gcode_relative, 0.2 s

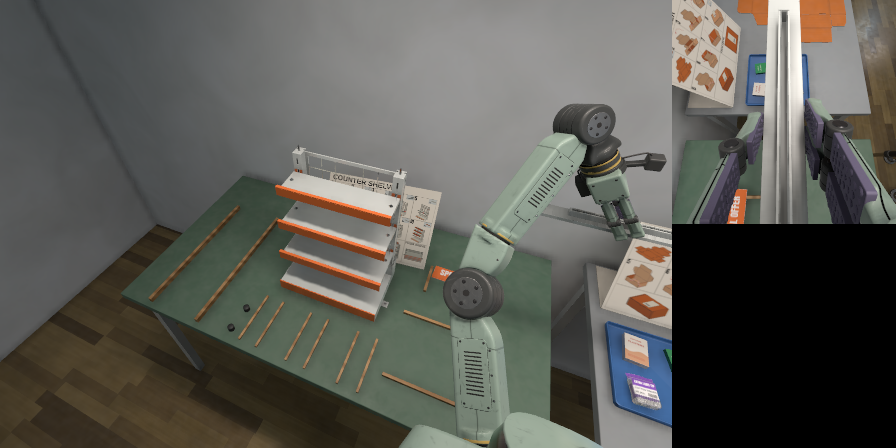R 745 -107 1294, 1 -64 -77, -100 -1 -1, 36. Base. Camera 54 203 1796, 64 32 -70, 42 -91 -2

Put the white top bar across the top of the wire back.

G91 G1 X0.0 Y0.0 Z0.0 A0.0 B0.0 C0.0 S22.9
M100 (base) 0.1 3.8 0.0
